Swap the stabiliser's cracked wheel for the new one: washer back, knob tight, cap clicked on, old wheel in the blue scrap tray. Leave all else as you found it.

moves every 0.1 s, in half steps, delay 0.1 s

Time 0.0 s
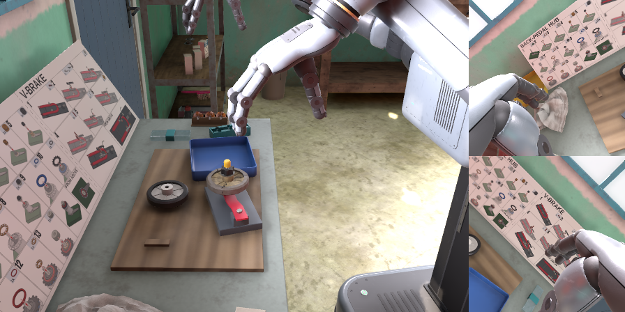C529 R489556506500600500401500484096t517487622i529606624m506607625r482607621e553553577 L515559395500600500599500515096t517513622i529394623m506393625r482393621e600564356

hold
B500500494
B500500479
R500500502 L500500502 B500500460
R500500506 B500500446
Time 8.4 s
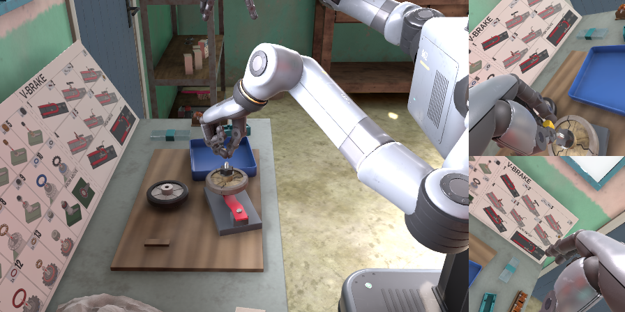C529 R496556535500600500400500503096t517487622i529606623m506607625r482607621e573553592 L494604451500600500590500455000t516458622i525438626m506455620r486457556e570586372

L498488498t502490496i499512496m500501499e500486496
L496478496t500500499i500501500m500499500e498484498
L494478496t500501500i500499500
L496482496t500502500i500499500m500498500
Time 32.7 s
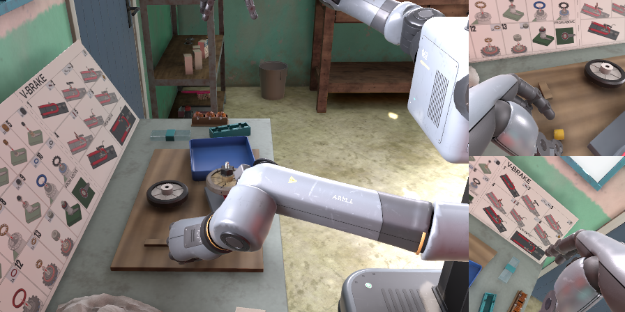C529 R496556535500600500400500503096t517487622i529606623m506607625r482607621e573553592 L482630410516579559599489489016t517476624i526431625m506456575r487460566e588589362

L504516508
L502510504
hold
hold
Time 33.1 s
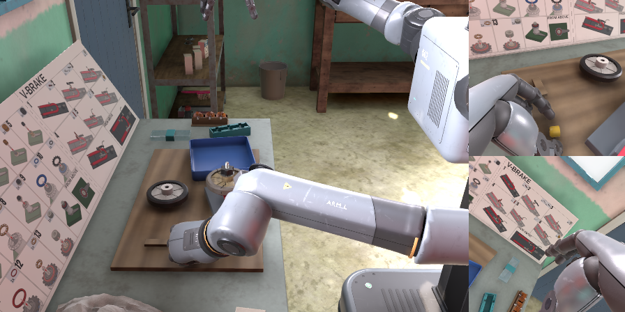C529 R497556535500600500400500503096t517487622i529606623m506607625r482607621e573553592 L483632411517579559599488488016t517476624i526431625m506456575r487460566e587591363

Lt500494500i500504500
hold
Li500504500
L500502500t500494499i500505500
Lt499494499
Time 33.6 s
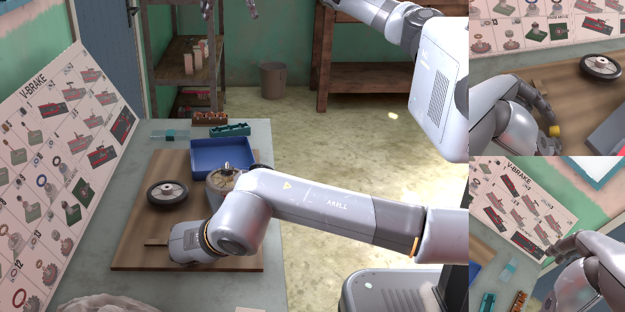C529 R497556535500600500400500503096t517487622i529606623m506607625r482607621e573553592 L483632411517579559599488488011t517473624i525435625m506456575r487460566e587591363

Li499505500
Lt499495500i500505500
Li499505500
Lt499495500i499505500
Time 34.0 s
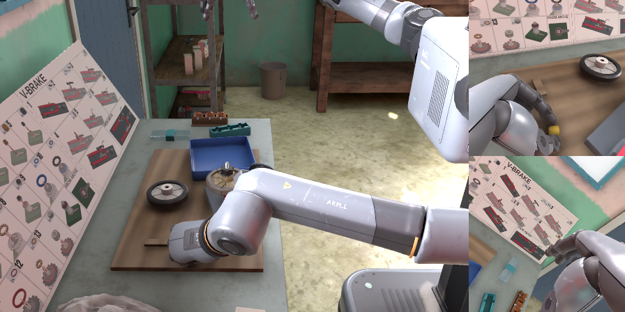C529 R497556535500600500400500503096t517487622i529606623m506607625r482607621e573553592 L483632412517579559599488488005t518469624i525440625m506456575r487460566e587591363

Li500501500
Lt500494498i500504498
Lt500490497i499507497m500500497r500500497
Li499508497
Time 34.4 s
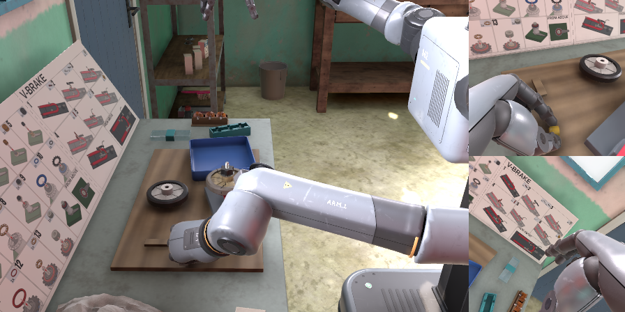C529 R497556535500600500400500503096t517487622i529606623m506607625r482607621e573553592 L483632412517579559599488488002t518468624i524443625m506456575r487460566e587591363

Lm500500497r500500497
Lm500500497r500500497
Lm500500497r500500497
Lm500500497r500500497
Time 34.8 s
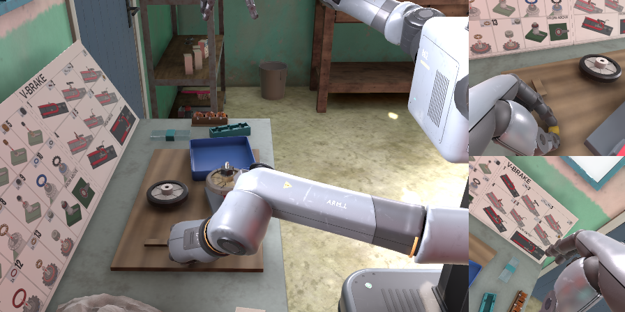C529 R497556535500600500400500503096t517487622i529606623m506607625r482607621e573553592 L483632412517579559599488488001t517467624i524444624m506456570r487460562e587591363

hold
Lm500500497r500499497
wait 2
L500496500496502502500m500500497r500499498
L500488500490502505500
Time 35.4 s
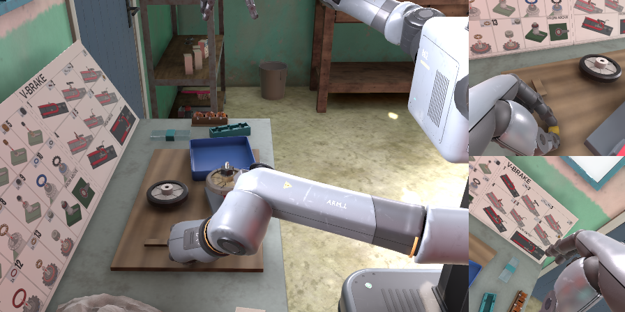C529 R497556535500600500400500503096t517487622i529606623m506607625r482607621e573553592 L483632412517579559599488488001t517467624i524444624m506456566r487459558e587590363

L500486502481504511500t501493498i499506498m500499498r500499499
L502486504475508515500t503496499i500503499m500500501r500500501
L502488506471508516500m500500503r500500502
L502490504469508516500r500501503
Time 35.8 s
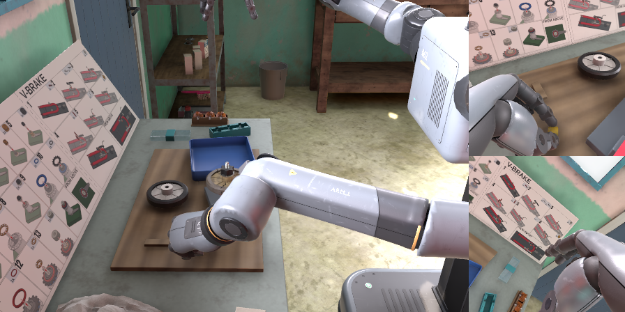C529 R496556535500600500400500503096t517487622i529606623m506607625r482607621e573553592 L483630412513587548599494485000t516466623i524443625m506455564r487458557e588588362

L502492504469508516500t501496499m500500503
L502492504469508516500
L504494504469508516500
L506496504469508514500
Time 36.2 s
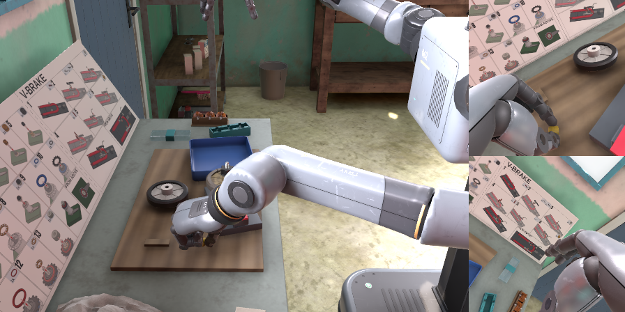C529 R496556535500600500400500503096t517487622i529606623m506607625r482607621e573553592 L483628412502597523598503479000t517466624i524443625m506456568r487459560e590584361

L508496504469508514500
L508494504469510516500
L508496504471510516500r500500501
L508496504471508516500
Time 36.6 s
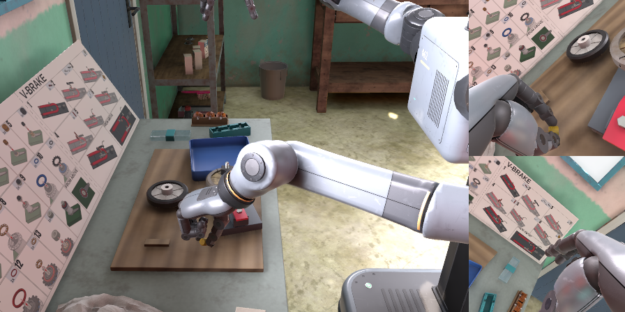C529 R496556535500600500400500503096t517487622i529606623m506607625r482607621e573553592 L484627412491600500595509471000t517466624i524443625m506456568r487459560e591583360

L508498504469508516500
L508498504469508516500
L506500504469508514500
L504502504469508514500
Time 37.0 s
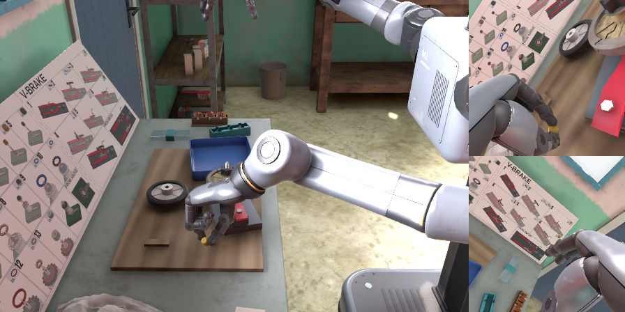C529 R496556535500600500400500503096t517487622i529606623m506607625r482607621e573553592 L485627412478595479592513463000t517466624i524443625m506456568r487459561e591584360

L504506504469508516500
L504510504471508516500
L504510504471508516500
L502510504471508514500e496512504
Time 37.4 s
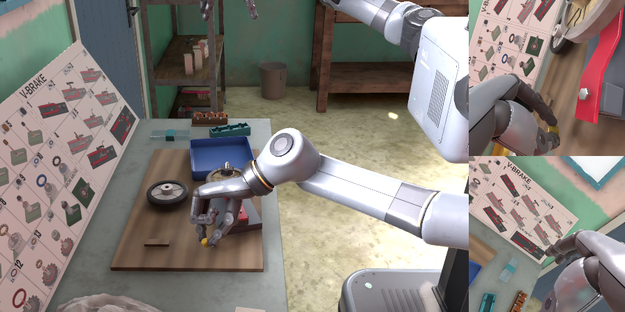C529 R496556535500600500400500503096t517487622i529606623m506607625r482607621e573553592 L485628412465585460588515455000t517466624i524443625m506456568r487459561e591587361

L502514502481506509500
L500516502
L500512500
L500502500500500500500
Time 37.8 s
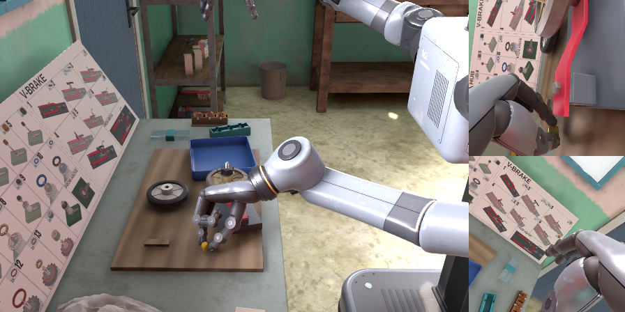C529 R496556535500600500400500503096t517487622i529606623m506607625r482607621e573553592 L485631412459578452586514450000t517466624i524443625m506456568r487459561e591589361

hold
hold
L500502498
L500504498
L500504500
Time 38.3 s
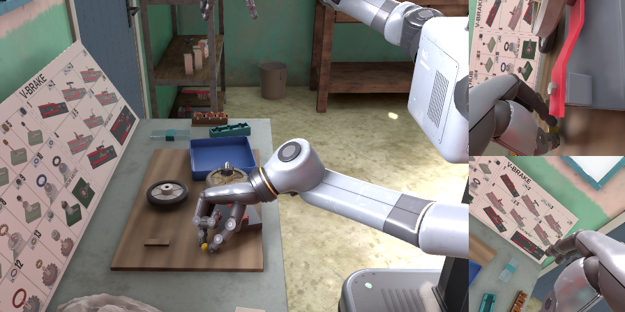C529 R496556535500600500400500503096t517487622i529606623m506607625r482607621e573553592 L485631412459578452586514450000t517466624i524443625m506456568r487459561e591589361

L500504500
hold
hold
L500502500t501498499i500502499
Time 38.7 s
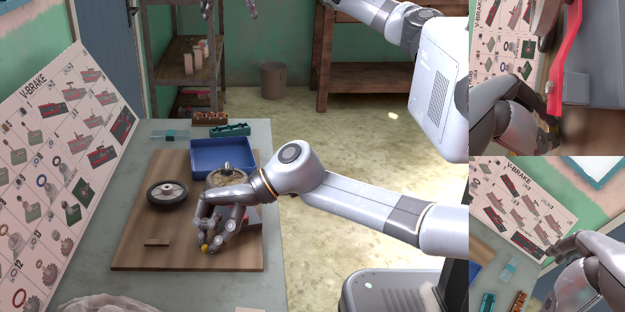C529 R497556535500600500400500503096t517487622i529606623m506607625r482607621e573553592 L485631412459578452586515450001t517466624i524443625m506456568r487459561e591589361

L500500500t500501500i500501500
Li500499500
Lt500501500i500498500
Lt500502500i500497500
